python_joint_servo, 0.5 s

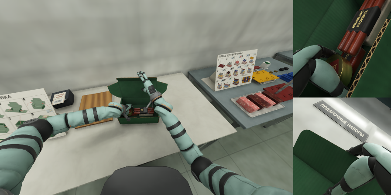R joints 25 2 -23 99 -1 -6 14, 554 31 1059, 81 51 -29, 25 15 96, 81, tips 13 -11 103, 18 90 104, 3 90 105. L joints 51 46 -69 98 44 -60 74, 502 122 813, 2 0 -100, -94 34 -2, 81, tips 12 10 103, 18 -89 104, 3 -91 105. Torso joints 283. Base. Head 0 43. Camera 115 -2 1410, 67 0 -74, 0 -100 0
right.servo_j([0.432, 0.034, -0.402, 1.727, -0.013, -0.106, 0.251])
right.gripper.move(0.081)
right.move_thumb(0.013, -0.011, 0.103)
right.move_index(0.018, 0.090, 0.104)
right.move_middle(0.003, 0.090, 0.105)
left.servo_j([0.897, 0.797, -1.209, 1.715, 0.776, -1.056, 1.283])
left.gripper.move(0.081)
left.move_thumb(0.012, 0.010, 0.103)
left.move_index(0.018, -0.089, 0.104)
left.move_middle(0.003, -0.091, 0.105)
torso.move(0.283)
base.move(0.000, 0.000, 0.000)
head.move(-0.002, 0.749)

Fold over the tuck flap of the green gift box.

right.servo_j([0.439, 0.032, -0.403, 1.709, -0.018, -0.104, 0.246])
right.move_index(0.019, 0.078, 0.108)
right.move_middle(0.003, 0.090, 0.106)
left.servo_j([0.899, 0.793, -1.212, 1.705, 0.783, -1.051, 1.278])
left.move_thumb(0.013, 0.010, 0.103)
left.move_index(0.017, -0.089, 0.104)
left.move_middle(0.005, -0.091, 0.106)
